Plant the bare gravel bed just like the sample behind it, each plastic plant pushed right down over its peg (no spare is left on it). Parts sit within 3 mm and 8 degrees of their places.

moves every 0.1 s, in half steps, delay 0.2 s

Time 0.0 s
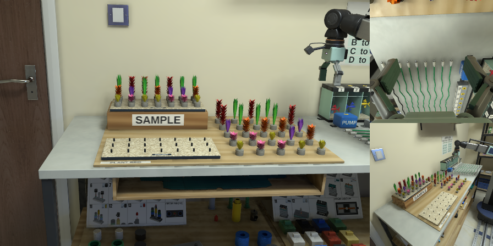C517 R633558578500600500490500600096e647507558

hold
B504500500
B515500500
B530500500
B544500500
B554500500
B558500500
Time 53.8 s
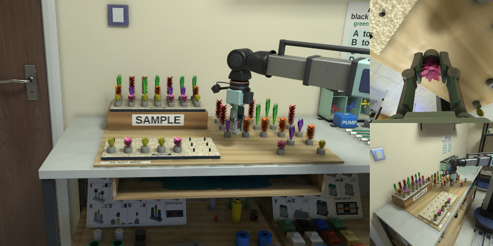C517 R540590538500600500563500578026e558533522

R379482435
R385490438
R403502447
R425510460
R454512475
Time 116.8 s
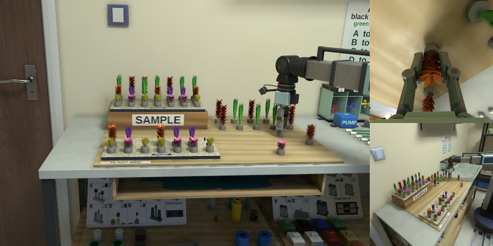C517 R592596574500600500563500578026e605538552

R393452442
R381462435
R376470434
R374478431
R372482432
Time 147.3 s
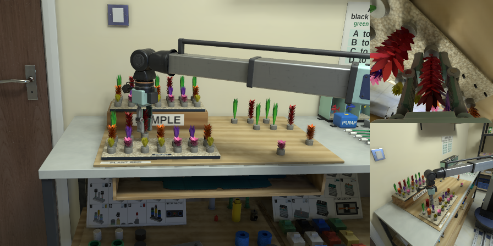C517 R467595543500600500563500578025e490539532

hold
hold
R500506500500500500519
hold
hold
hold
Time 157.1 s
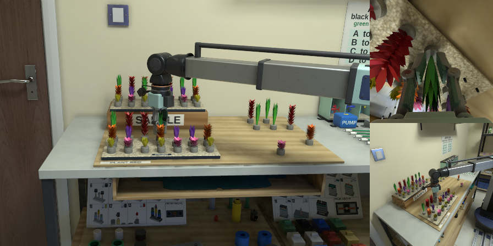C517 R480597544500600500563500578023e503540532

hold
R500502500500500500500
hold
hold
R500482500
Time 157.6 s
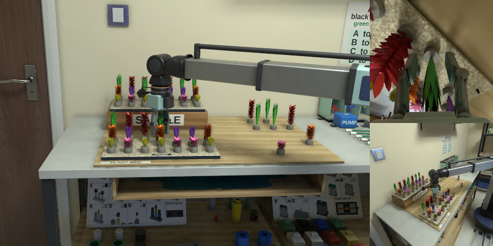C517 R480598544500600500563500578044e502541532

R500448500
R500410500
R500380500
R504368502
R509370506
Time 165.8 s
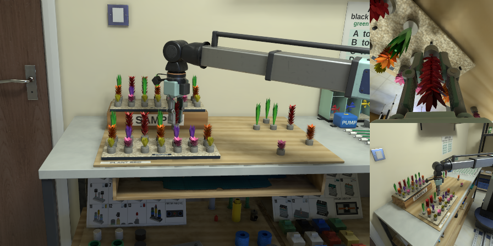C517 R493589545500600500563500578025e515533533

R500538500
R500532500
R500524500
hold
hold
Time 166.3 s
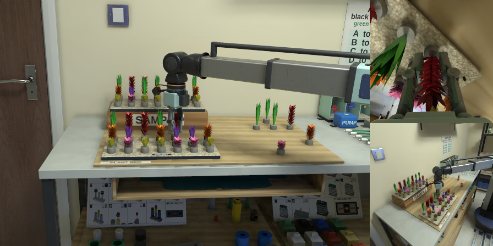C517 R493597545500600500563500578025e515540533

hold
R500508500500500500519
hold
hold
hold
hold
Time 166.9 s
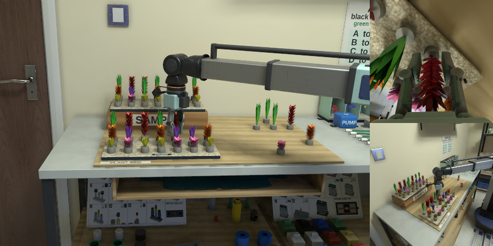C517 R493598546500600500563500578044e515541533

hold
R500480500
R500448500
R500412500
R500384500
R507372503
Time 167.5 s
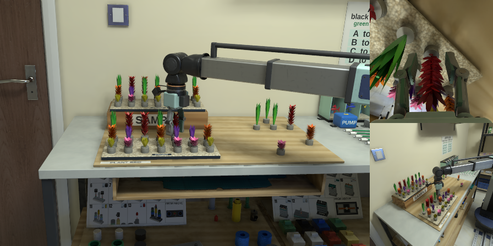C517 R493594545500600500563500578044e515535533

R516372511
R535392523500500500503
R558422537
R583452549499500498505
R603478563
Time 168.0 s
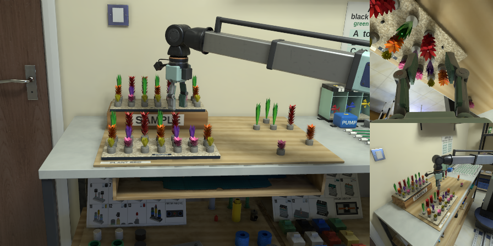C517 R496570548500600500563500578044e519515535

R616494571
R622502574
R623506576
R625508575
R626508577
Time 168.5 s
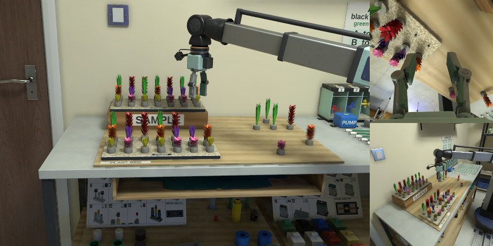C517 R517566560500600500563500578049e539513547

R626508577
R624508578
R624510578
R623512576
R625516575
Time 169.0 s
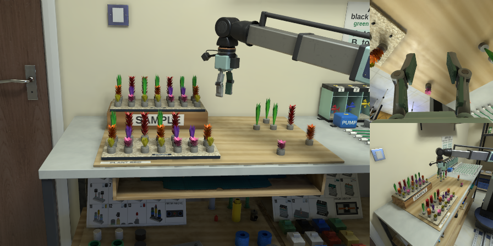C517 R542568576500600499563500578049e561515559

R622520574
R620526574
R604532564
R581538550
R554536533
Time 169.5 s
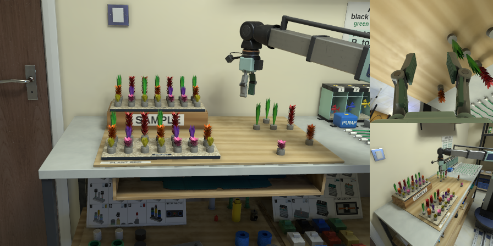C517 R566572590500600499563500578049e582519572

R530526517
hold
hold
hold
hold
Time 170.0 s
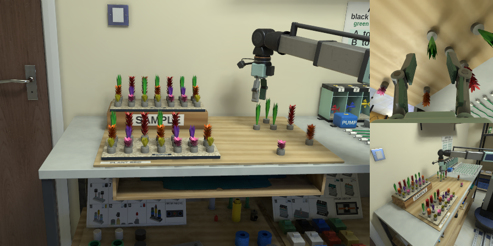C517 R574577596500600500563500578049e588523575

R500540500
R500582500
R500618500
R500624500
R502598499
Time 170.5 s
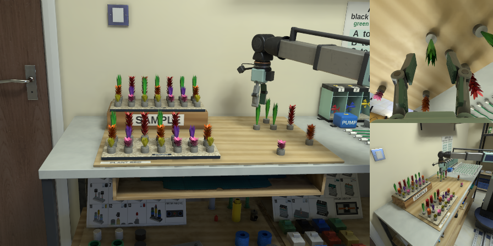C517 R574587596500600500563500578049e588531575

R500562500
R500530500
hold
hold
R500500500500500500471
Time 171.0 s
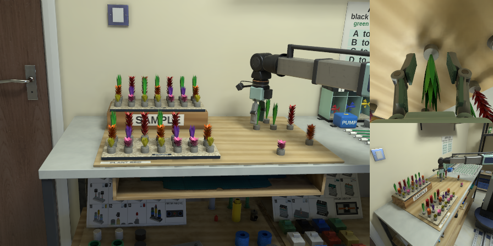C517 R575600596500600500563500578049e588542575

hold
hold
hold
hold
hold
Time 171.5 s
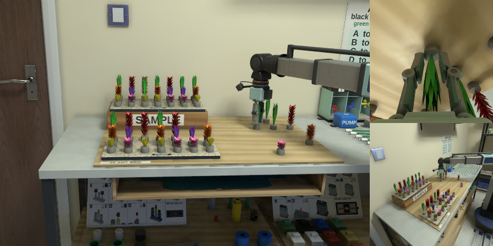C517 R575600596500600500563500578024e588542575

R499496498
R493478493
R482456486
R460442471
R439438456
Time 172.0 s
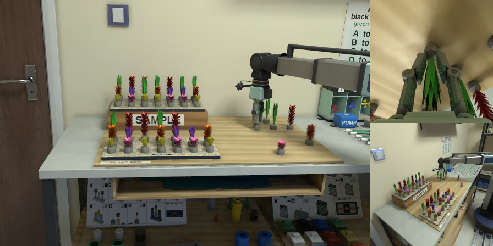C517 R574597595500600500563500578023e587540574

R415442440
R400450428
R390462423
R385470419
R384476417
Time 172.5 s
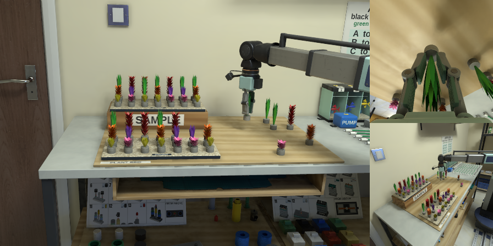C517 R558586584501600500563500578023e573531564

R383482415
R383486415
R380488415
R380488415
R380488415
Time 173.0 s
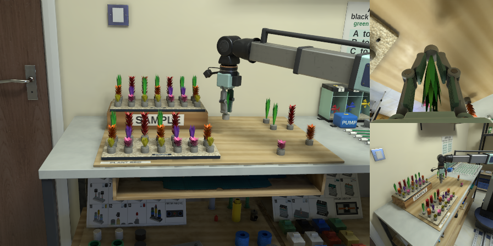C517 R535583567501600500563500578023e553528551

R383490415
R388492419
R404498430
R425500445
R453502466
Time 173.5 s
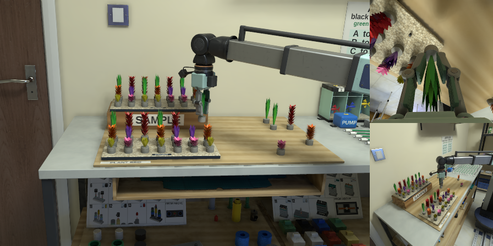C517 R512581551501600500563500578023e533526537

R475502483
hold
hold
R499500498
hold
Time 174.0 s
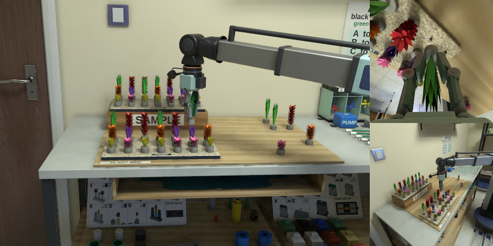C517 R506581547500600500563500578023e527526534

R500502500
R500522500
R500542500
R500560500
R500566500
R500558500
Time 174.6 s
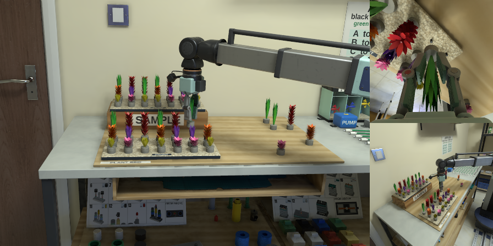C517 R506586547500600500563500578024e527531534

R500544500
R500538500
R500534500
R500526500
hold
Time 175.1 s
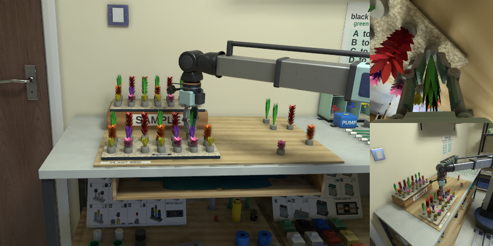C517 R506596547500600500563500578023e527539534

hold
hold
R500508500500500500518
hold
hold
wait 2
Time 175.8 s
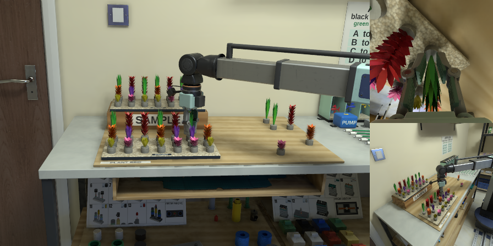C517 R506597547500600500563500578033e527541534

hold
R500480500
R500444500
R500406500
R500376500
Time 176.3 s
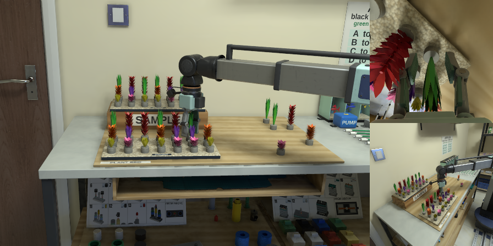C517 R506596547500600500563500578044e527538533

R505364504
R515364509
R534382521500500500504
R559412534
R585446548500500500503
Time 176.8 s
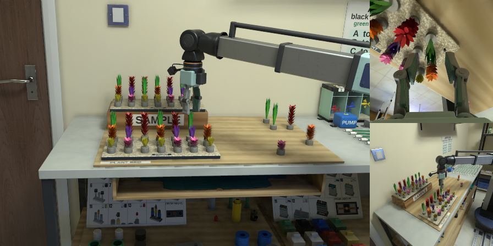C517 R507573548500600500563500578044e529517535

R608476562
R620496571
R628506576
R632510578
R632510578
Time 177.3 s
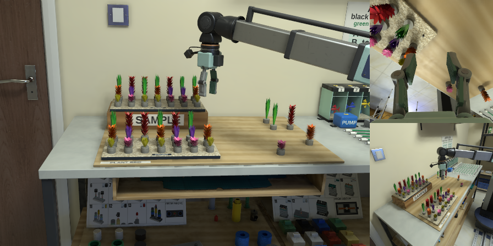C517 R525564558500600500563500578049e547511544

R633512577
R633512577
R633514577
R632514578
R632516578
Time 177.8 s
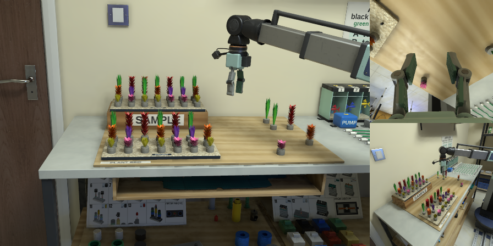C517 R551566574500600500563501578049e571514557

R632520578
R631524576
R628532576
R613538566
R589544551
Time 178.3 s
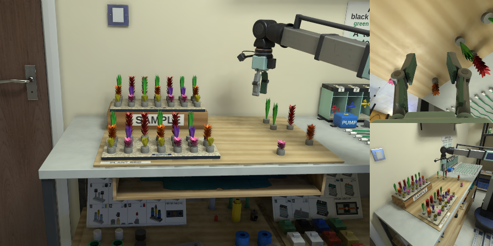C517 R577570589500600500563501578049e593517570

R559538534
hold
R514512508
hold
hold
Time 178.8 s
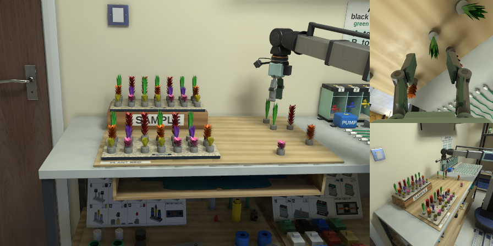C517 R591577597500600500563500578049e603523576

hold
hold
R500542500
R500582500
R500618500
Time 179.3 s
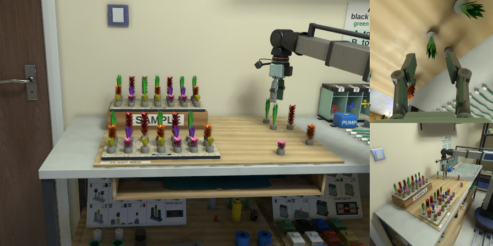C517 R592578597500600500563500578049e603524576

R500624500
R502598499
R500562500
R500530500
hold
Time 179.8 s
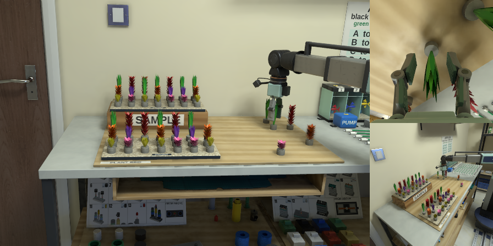C517 R592598598500600500563500578049e604541576

hold
R500500500500500500471
hold
hold
hold
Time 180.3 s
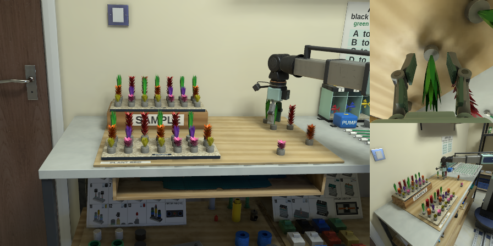C517 R592600598500600500563500578046e604542575

hold
hold
R499496498
R491478494
R480456487
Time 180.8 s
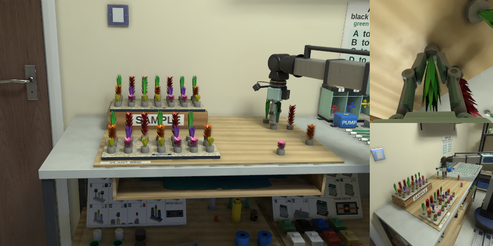C517 R592600598500600500563500578024e604542575

R455440469
R431434454
R406440436
R392450426
R383464420
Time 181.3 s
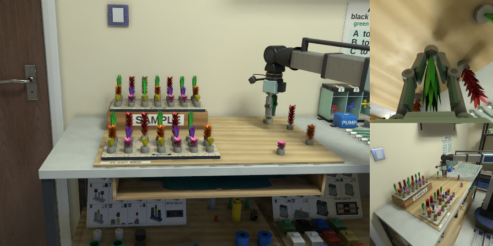C517 R583589591500600500563500578024e595533570

R380472417
R377478417
R376482415
R376486415
R376488415
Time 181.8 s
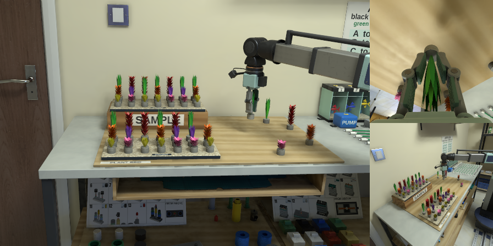C517 R559583575500600500563500578024e575528556

R376488415
R376490415
R377490417
R381494419
R397496430
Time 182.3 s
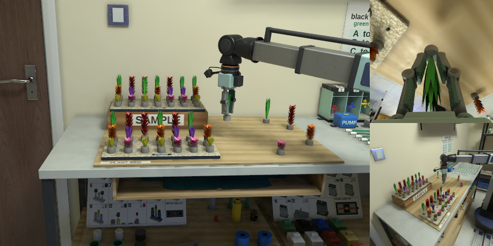C517 R535581559500600500563500578024e553526542

R420500444
R449502464
hold
hold
hold
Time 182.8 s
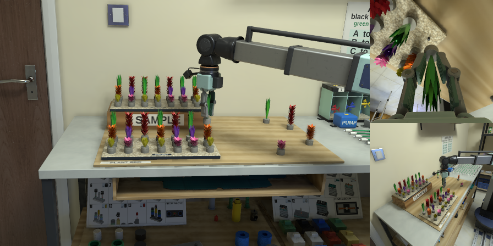C517 R520581548500600500563500578024e540526534

hold
R500522500
R500544500
R500562500
R498566501
R500558500
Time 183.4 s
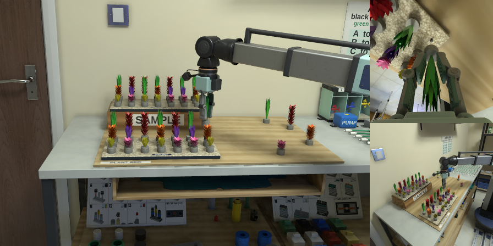C517 R519585548500600500563500578024e540531534

R500544500
R500538500
R500534500
R500524500
R500514500
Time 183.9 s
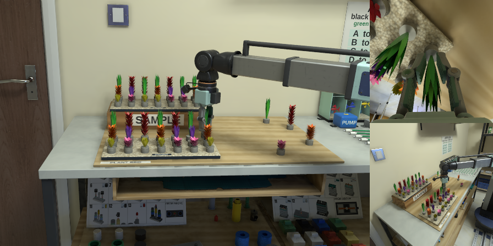C517 R519595548500600500563500578024e540539534

hold
hold
R500508500500500500518
hold
hold
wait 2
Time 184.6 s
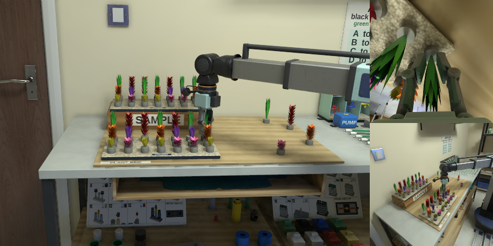C517 R519597548500600500563500578031e540541534

hold
R500482500
R500450500
R500414500
R500384500
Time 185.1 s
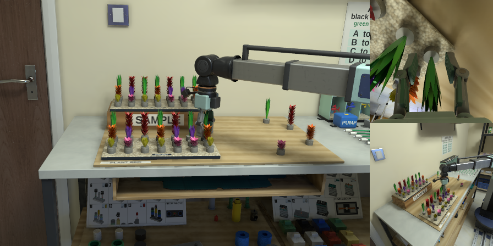C517 R519596548500600500563500578044e540539534

R502370503
R508368509
R521382522500500500503
R538404538
R557436556500500500505
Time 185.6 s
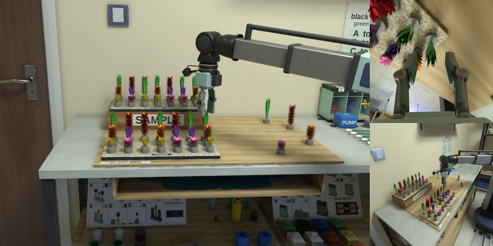C517 R520574549500600500563500578044e541518535

R572466573
R585490586
R593502595
R601506600
R602510602
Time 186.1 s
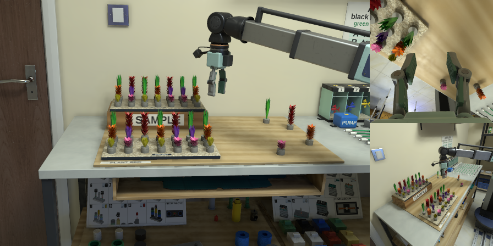C517 R532564561500600500563500578049e553511547

R602510602
R602510602
R600510603
R600512603
R600514603
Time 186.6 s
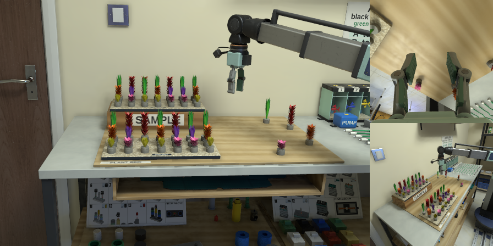C517 R552566581499600500563501578049e570513565

R602514602
R601516600
R601520600
R598526599
R596530596
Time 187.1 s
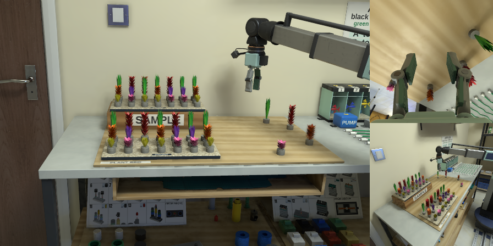C517 R571568601499600500563501578049e587515582

R584536584
R565540566
R543536542
R523524521
hold
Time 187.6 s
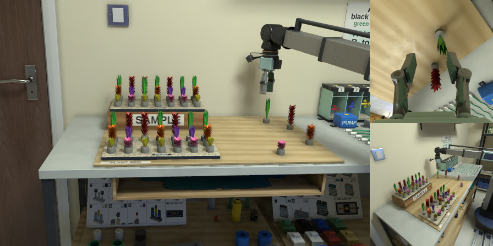C517 R588575618499600500563501578049e599521596

hold
hold
hold
R500542500
R500582500
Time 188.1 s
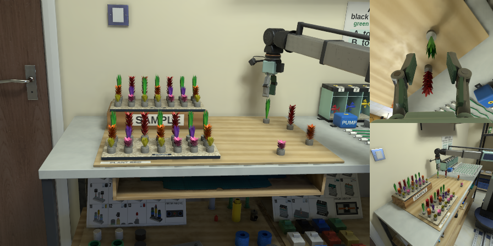C517 R590577620500600500563500578049e601523597

R500618500
R500624500
R499598498
R499564498
hold
